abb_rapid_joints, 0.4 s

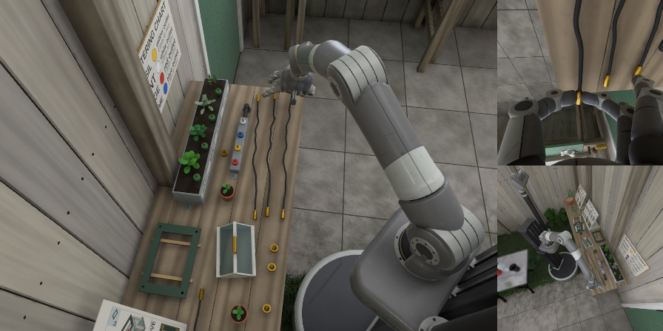R joints 11 55 -19 82 12 32 -74, 717 -317 52, 26 -22 -94, 85 51 11, 6, tips 0 -17 159, 30 99 175, 0 12 161, -30 90 178. Torso joints 796. Base. Camera 164 471 1150, 36 -35 -87, -73 -68 -3
MoveAbsJ [11.1,54.9,-19.2,81.8,11.6,31.7,-74.1], vmax, fine, tool0;
g_MoveTo 5.9;
Set_thumb [0.0,-17.1,158.9];
Set_index [30.3,98.8,175.0];
Set_middle [0.0,12.0,161.0];
Set_ring [-30.3,89.8,178.1];
Set_torso [796.3];
Set_base [0.0,0.0,0.0];

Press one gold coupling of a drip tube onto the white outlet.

MoveAbsJ [16.3,52.9,-14.4,80.3,18.4,39.1,-73.1], vmax, fine, tool0;
g_MoveTo 0.0;
Set_thumb [0.0,-5.2,151.9];
Set_index [30.3,95.9,175.8];
Set_middle [0.0,-6.0,150.0];
Set_ring [-30.3,92.7,177.0];
Set_base [0.1,0.0,0.0];
